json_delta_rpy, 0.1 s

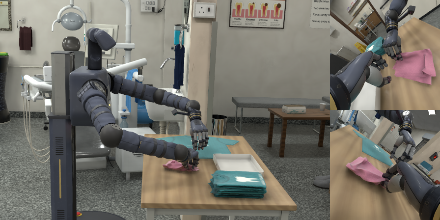R 520 -226 29, 17 44 -88, 31 83 47, 0, tips 15 43 122, 22 55 126, 5 53 125, -13 47 122, -27 49 110. L 563 -136 98, 3 -19 -98, -18 96 -19, 31, tips 15 -24 124, 21 -70 125, 4 -70 125, -12 -70 122, -28 -72 109. Base. Camera 378 -2135 705, 1 98 -21, 100 -1 3

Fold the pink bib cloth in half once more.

{"left": {"position": {"x": 8.5, "y": -4.6, "z": -4.7}, "rotation": {"roll": -0.7, "pitch": -0.3, "yaw": 1.8}}}
